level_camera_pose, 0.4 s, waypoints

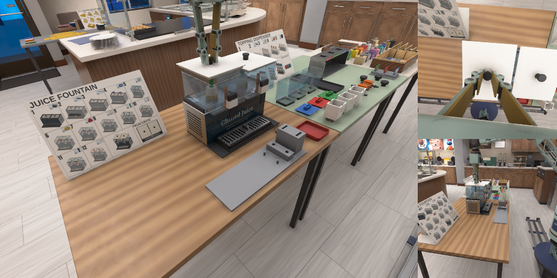R -11 216 753, -1 100 -1, 82 2 57, 26. Base. Camera 558, -4 61 79, 100 6 0
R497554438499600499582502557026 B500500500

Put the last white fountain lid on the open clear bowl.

R500558440500600500582500557016
